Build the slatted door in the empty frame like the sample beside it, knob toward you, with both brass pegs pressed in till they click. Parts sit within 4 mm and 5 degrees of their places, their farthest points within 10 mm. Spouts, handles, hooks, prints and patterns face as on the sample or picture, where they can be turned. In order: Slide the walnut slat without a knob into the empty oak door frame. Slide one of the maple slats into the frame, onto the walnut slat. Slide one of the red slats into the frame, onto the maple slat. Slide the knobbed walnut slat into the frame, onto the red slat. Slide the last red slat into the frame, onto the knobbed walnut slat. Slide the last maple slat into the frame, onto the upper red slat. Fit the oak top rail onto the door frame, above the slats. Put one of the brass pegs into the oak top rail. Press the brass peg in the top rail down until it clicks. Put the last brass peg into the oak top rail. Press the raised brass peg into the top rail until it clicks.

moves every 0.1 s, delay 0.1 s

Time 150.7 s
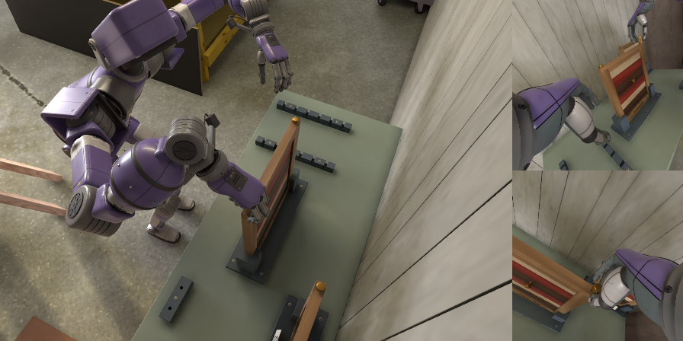C558 R493674336500600500591500457029t514525624i522569625m503568625r488569622e414672332 L508692445499592462442531576058t515490624i521416626m504416626r487416622e473679550

R503487499
R507488496
R512493493
R514500492
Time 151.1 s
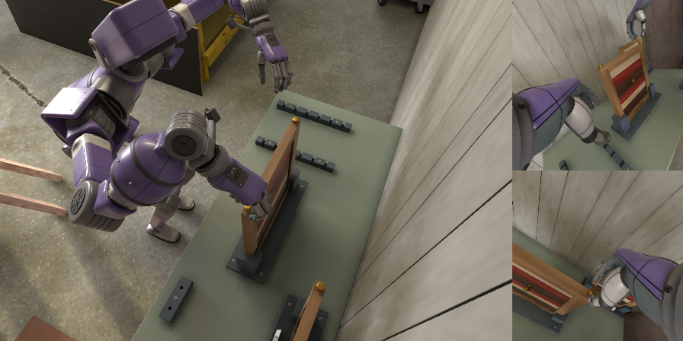C558 R494669336500600500591500458029t514524624i521568625m503568625r488569622e416669334 L508692445499592462442531576058t515490624i521416626m504416626r487416622e473679550

R510506494
R504510497
R500510499
R499510499
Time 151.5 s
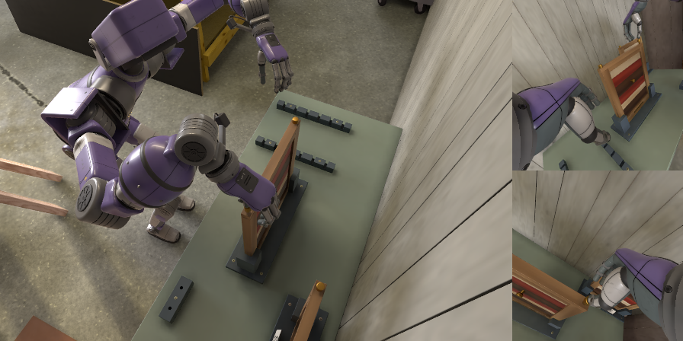C558 R498671333500600500591500458029t514525624i521568625m503568625r488569622e419669335 L508692445499592462442531576058t515490624i521416626m504416626r487416622e473679550

R500511499t500500501
R501512499
R501512499t500500501
R501512499
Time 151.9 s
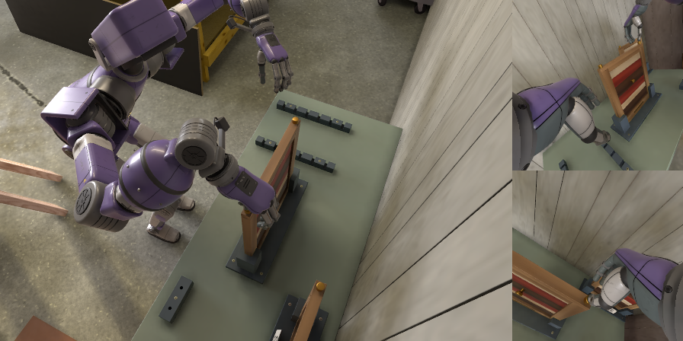C558 R498673333500600500591500458028t515525624i521568625m503568625r488569622e418671334 L508692445499592461442531576058t515490624i521416626m504416626r487416622e473679550

Rt501499501
Rt501498501
Rt501497501
hold
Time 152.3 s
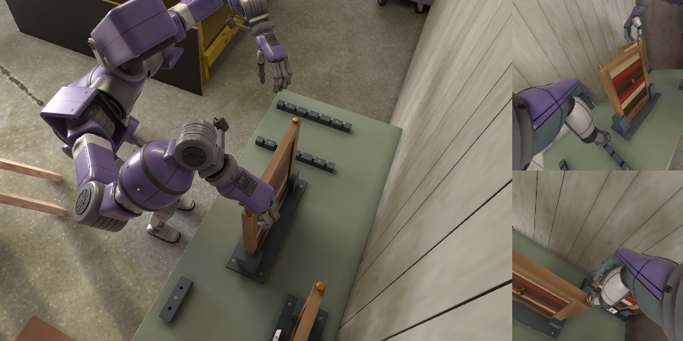C558 R498674334500600501591500458026t514527624i521568625m503568625r488569622e418671334 L508692445499592461442531576058t515490624i521416626m504416626r487416622e473679550

R501511498t502493501i500503500m501503500r500503500
R502504498t502486501i500509501m501509501r500509500
R502496498t502478500i500514500m500514500r500512500
R501482500t501477500i500512500m500512500r500511500
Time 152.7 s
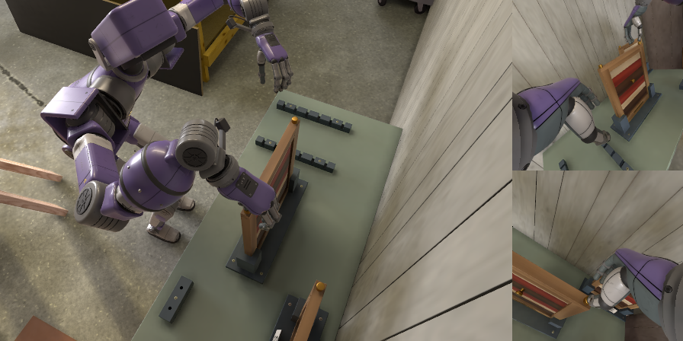C558 R498674333499600501591501458039t515521624i521575626m504575625r488575622e418671334 L508692445499592462442531576058t515490624i521416626m504416626r487416622e473680550

R496470500499499498500t500488499e502482506
R484471497500497496500t499501500i500502500m500502500
R470482492501495494500t499506500
R455491486502492491500
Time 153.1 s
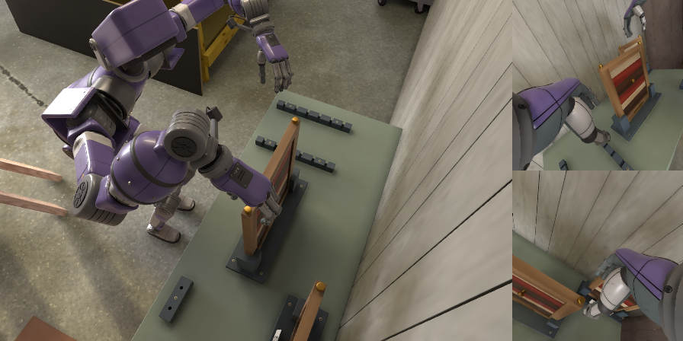C558 R495664332503600501592498460063t516506624i521584625m504584625r488584622e418666335 L509692445499592461442531576058t515490624i521416626m504416626r487416622e473680550

R446497484503491489500
R441499484503490488500
R441500484503489488500
R443501485503490488500
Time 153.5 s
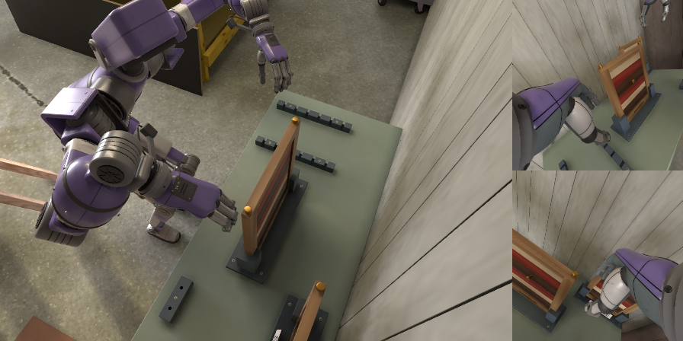C558 R473662326518598505595484472059t515509624i521584625m504584625r488584622e397674327 L508692445499592461442531576058t515490624i521416626m504416626r487416622e473680550

R448501486503491490500
R460501489503493492500
R475500493502495495500
R488501496501497498500
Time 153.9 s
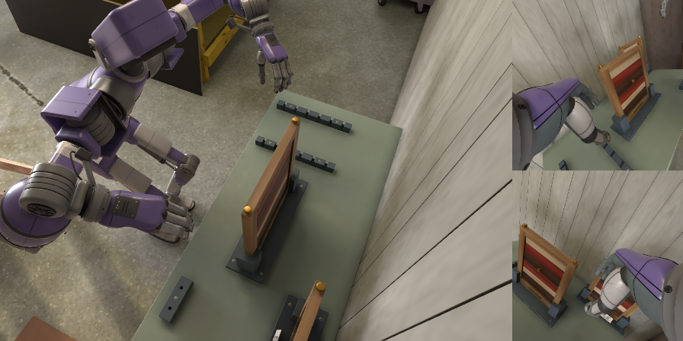C558 R455662321531594511594471482059t515509624i521584625m504584625r488584622e374682327 L508692445499592461442531576058t515490624i521416626m504416626r487416622e473680550

hold
hold
hold
hold
